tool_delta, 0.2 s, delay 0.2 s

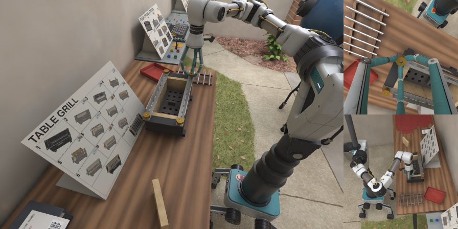R 113 467 779, 0 100 -1, -32 0 -95, 20, tips 0 -15 198, 14 9 199, -15 8 199. Base. Camera 1462, 2 70 71, 100 -3 0

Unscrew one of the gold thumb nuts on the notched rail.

R501501499500500374503t500525490i468477482m535485484
